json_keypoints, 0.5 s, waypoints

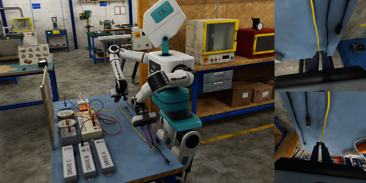R 342 -323 47, 5 -70 -71, 100 7 0, 12. L 301 363 47, -5 69 -72, -100 -8 -1, 12. Base. Camera 659 1348 720, -26 -90 -34, -95 29 -4
{"right": {"points": [335.6, -239.1, 132.0, 325.9, -324.4, 46.6, 357.4, -322.1, 46.6]}, "left": {"points": [306.6, 280.2, 133.1, 284.9, 362.2, 46.8, 316.4, 364.6, 47.0]}, "base": [0.0, 0.0, 0.000]}

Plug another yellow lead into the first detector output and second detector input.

{"right": {"points": [417.8, -266.8, 281.5, 416.7, -311.0, 169.5, 436.3, -313.6, 172.1]}, "left": {"points": [389.1, 211.1, 280.5, 383.8, 256.6, 169.2, 402.3, 263.4, 172.9]}, "base": [-0.1, 0.0, 0.000]}
